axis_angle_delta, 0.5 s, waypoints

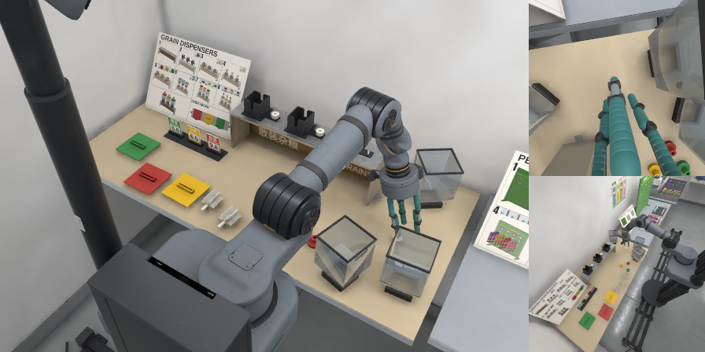R 653 -163 83, 0 -31 -95, -83 -53 17, 46. Base. Camera -335 -325 1164, 60 40 -69, 54 -84 -1

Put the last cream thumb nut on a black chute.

position: 0.0 0.2 0.0; rotation: -1.00 -0.05 0.08 0.3
base: 0.0 0.2 0.0
